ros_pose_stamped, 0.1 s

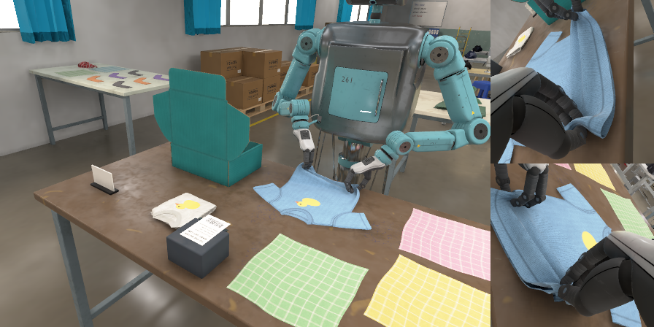R 306 -97 862, -7 0 -100, 77 63 -5, 0, tips 18 45 121, 20 58 126, 5 53 123. L 290 103 814, 3 -4 -100, -62 78 -5, 9, tips 16 -40 121, 21 -61 123, 5 -66 124. Base. Camera 1418 344 1395, -76 -50 -42, -56 83 3
right_pose: {position: {x: 0.3062, y: -0.0968, z: 0.8621}, orientation: {x: -0.429, y: -0.903, z: 0.015, w: 0.033}}
right_gripper: {position: 0.0000}
right_thumb: {thumb_x: 0.0177, thumb_y: 0.0452, thumb_z: 0.1215}
right_index: {index_x: 0.0203, index_y: 0.0582, index_z: 0.1255}
right_middle: {middle_x: 0.0052, middle_y: 0.0525, middle_z: 0.1232}
left_pose: {position: {x: 0.2904, y: 0.1026, z: 0.8135}, orientation: {x: -0.329, y: 0.944, z: -0.024, w: 0.007}}
left_gripper: {position: 0.0086}
left_thumb: {thumb_x: 0.0163, thumb_y: -0.0401, thumb_z: 0.1206}
left_index: {index_x: 0.0208, index_y: -0.0610, index_z: 0.1228}
left_middle: {middle_x: 0.0046, middle_y: -0.0663, middle_z: 0.1236}
base: {forward: 0.0000, left: 0.0000, turn_left: 0.000}

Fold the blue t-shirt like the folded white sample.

right_pose: {position: {x: 0.3065, y: -0.0970, z: 0.8621}, orientation: {x: -0.429, y: -0.903, z: 0.015, w: 0.033}}
right_thumb: {thumb_x: 0.0206, thumb_y: 0.0743, thumb_z: 0.1043}
right_index: {index_x: 0.0196, index_y: 0.0320, index_z: 0.1127}
right_middle: {middle_x: 0.0049, middle_y: 0.0452, middle_z: 0.1190}
left_pose: {position: {x: 0.2904, y: 0.1023, z: 0.8130}, orientation: {x: -0.329, y: 0.944, z: -0.025, w: 0.007}}
left_gripper: {position: 0.0113}
left_thumb: {thumb_x: 0.0153, thumb_y: -0.0241, thumb_z: 0.1246}
left_index: {index_x: 0.0208, index_y: -0.0700, index_z: 0.1258}
left_middle: {middle_x: 0.0036, middle_y: -0.0693, middle_z: 0.1256}
base: {forward: 0.0000, left: -0.0002, turn_left: 0.000}
